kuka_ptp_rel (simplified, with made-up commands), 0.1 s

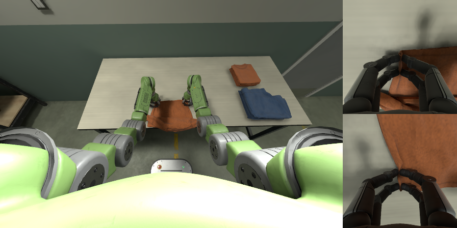R joints -6 30 3 57 146 110 61, 594 -134 12, 0 4 -100, 1 100 4, 0, tips 18 -9 143, 18 7 142, -18 8 143, -18 -8 143. L joints -6 29 -1 65 145 113 -122, 581 134 13, 1 -4 -100, -2 -100 4, 0, tips 18 9 143, 18 -7 142, -18 -7 142, -18 8 142. Torso joints 774. Base. Head 0 63. Camera 96 0 801, 45 0 -89, 0 -100 0

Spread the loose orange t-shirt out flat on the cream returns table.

R: PTP_REL {A1 -0.23, A2 -0.14, A3 0.44, A4 0.30, A5 -1.01, A6 1.13, A7 -0.34}
L: PTP_REL {A1 -0.32, A2 0.49, A3 0.25, A4 -0.43, A5 -1.40, A6 1.27, A7 -0.36}
